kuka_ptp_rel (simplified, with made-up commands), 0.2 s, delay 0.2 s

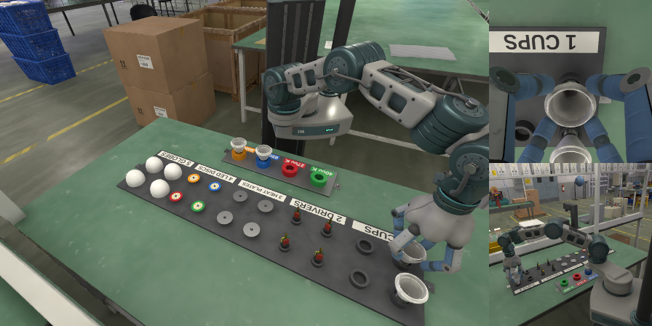R joints 34 -58 55 52 0 72 10, 674 113 68, 0 0 -100, 97 23 0, 55, tips 0 -37 157, 36 0 158, 0 37 158, -37 0 157. Torso joints 538. Base. Camera 926 -265 575, -75 3 -66, 7 100 -3

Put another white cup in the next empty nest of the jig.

GRIP(36.1)
SET_thumb({thumb_x 0.0, thumb_y 4.5, thumb_z -1.2})
SET_index({index_x -5.7, index_y 0.0, index_z -2.1})
SET_middle({middle_x 0.0, middle_y -6.0, middle_z -2.2})
SET_ring({ring_x 7.5, ring_y 0.0, ring_z -3.0})
